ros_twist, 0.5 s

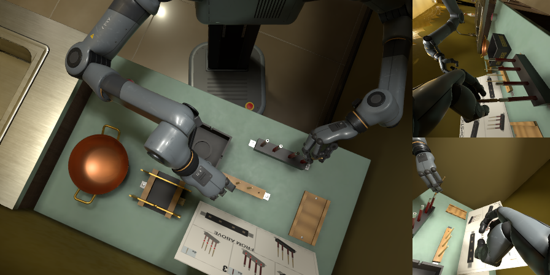R 568 -88 287, 9 12 -99, 64 75 14, 4, tips 17 32 108, 25 60 109, 6 44 75, -13 40 67. L 495 207 191, 73 -15 -67, 5 99 -16, 20, tips 16 -28 123, 25 -65 125, 6 -65 125, -13 -41 65. Base. Camera 594 -114 1159, -16 0 -99, 0 100 0

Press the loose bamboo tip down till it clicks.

right_twist: {linear: {x: 0.000, y: 0.000, z: 0.000}, angular: {x: 0.00, y: 0.00, z: 0.00}}
right_gripper: {position: 0.003}
right_thumb: {thumb_x: 0.000, thumb_y: 0.000, thumb_z: 0.000}
right_index: {index_x: 0.000, index_y: 0.000, index_z: 0.000}
right_middle: {middle_x: 0.000, middle_y: 0.000, middle_z: 0.000}
right_ring: {ring_x: 0.000, ring_y: 0.000, ring_z: 0.000}
left_twist: {linear: {x: -0.001, y: -0.001, z: 0.054}, angular: {x: 0.00, y: 0.00, z: 0.00}}
left_gripper: {position: 0.021}
left_thumb: {thumb_x: 0.000, thumb_y: 0.000, thumb_z: 0.000}
left_index: {index_x: 0.000, index_y: 0.000, index_z: 0.000}
left_middle: {middle_x: 0.000, middle_y: 0.000, middle_z: 0.000}
left_ring: {ring_x: 0.000, ring_y: 0.002, ring_z: 0.002}
cmd_vel: {linear: {x: 0.000, y: 0.000}, angular: {z: 0.000}}
